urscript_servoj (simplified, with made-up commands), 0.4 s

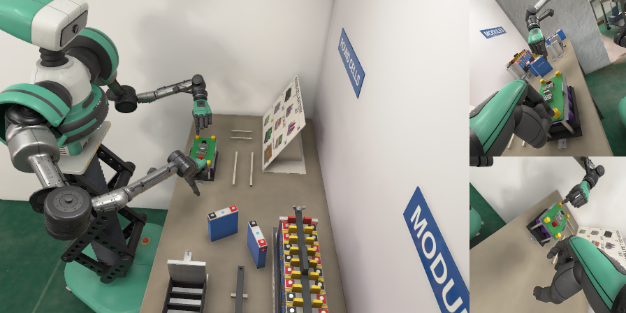R joints 70 54 -87 109 92 -45 -55, 427 -83 932, 25 3 -97, -12 99 0, 39, tips 15 9 124, 15 84 126, 6 44 74, -10 40 66, -22 39 60. L joints 3 24 15 98 83 -98 -72, 382 250 910, 1 -37 -93, -24 90 -36, 0, tips 21 -44 80, 17 -48 124, 6 -44 74, -10 -41 66, -22 -39 60. Torso joints 337. Base. Camera 594 -916 1785, -4 76 -65, 100 6 1
right: servoj([1.2258, 0.9489, -1.5132, 1.9087, 1.6141, -0.7855, -0.9605])
right: rq_move(150)
right: set_thumb([0.015, 0.009, 0.124])
right: set_index([0.015, 0.084, 0.126])
right: set_middle([0.006, 0.044, 0.074])
right: set_ring([-0.010, 0.040, 0.066])
right: set_little([-0.022, 0.039, 0.060])
left: servoj([0.0544, 0.4251, 0.2645, 1.7154, 1.4505, -1.7080, -1.2618])
left: rq_move(255)
left: set_thumb([0.021, -0.044, 0.080])
left: set_index([0.017, -0.048, 0.124])
left: set_middle([0.006, -0.044, 0.074])
left: set_ring([-0.010, -0.041, 0.066])
left: set_little([-0.022, -0.039, 0.060])
set_torso([0.337])
set_base([0.000, 0.000, 0.0000])

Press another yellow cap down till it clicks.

right: servoj([1.2250, 0.9493, -1.5132, 1.9083, 1.6147, -0.7850, -0.9617])
right: set_ring([-0.010, 0.040, 0.065])
right: set_little([-0.021, 0.039, 0.060])
left: servoj([0.0517, 0.4129, 0.2479, 1.7639, 1.4379, -1.6998, -1.2157])
left: set_thumb([0.021, -0.045, 0.081])
left: set_index([0.017, -0.045, 0.124])
left: set_ring([-0.010, -0.040, 0.067])
set_base([0.000, 0.000, 0.0001])
